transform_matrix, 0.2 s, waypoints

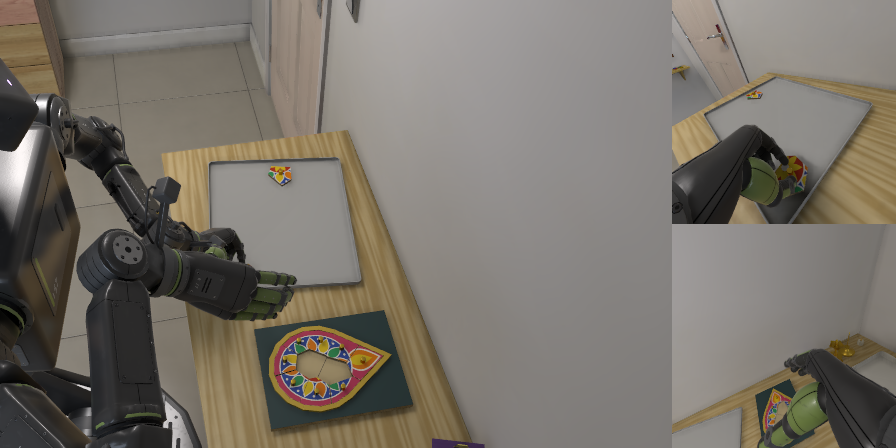R 387 -74 449, 33 65 -68, 87 -50 -6, 96, tips 15 -12 123, 21 106 124, 4 106 125, -13 107 122, -28 104 102. L 356 232 30, 40 -17 -90, -41 -91 -1, 7, tips 15 -32 124, 15 -64 125, 6 -43 74, -10 -40 65, -21 -39 59. Base. Camera 390 -673 1264, 12 63 -77, 99 -9 8
right matrix: 0.377 0.867 0.327 0.387 0.571 -0.495 0.654 -0.074 0.729 -0.060 -0.682 0.449; gripper: 0.096; thumb: 0.015 -0.012 0.123; index: 0.021 0.106 0.124; middle: 0.004 0.106 0.125; ring: -0.013 0.107 0.122; little: -0.028 0.104 0.102
left matrix: 0.818 -0.410 0.403 0.356 -0.372 -0.912 -0.173 0.232 0.439 -0.009 -0.899 0.030; gripper: 0.007; thumb: 0.015 -0.032 0.124; index: 0.015 -0.064 0.125; middle: 0.006 -0.043 0.074; ring: -0.010 -0.040 0.065; little: -0.021 -0.039 0.059
base: 0.000 0.000 0.000

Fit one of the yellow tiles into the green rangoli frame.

right matrix: 0.378 0.867 0.326 0.387 0.572 -0.495 0.654 -0.074 0.728 -0.060 -0.683 0.449
left matrix: 0.818 -0.411 0.404 0.359 -0.372 -0.912 -0.174 0.230 0.440 -0.007 -0.898 0.025; gripper: 0.004; thumb: 0.015 -0.033 0.124; index: 0.015 -0.061 0.126; middle: 0.006 -0.043 0.075; ring: -0.010 -0.041 0.066
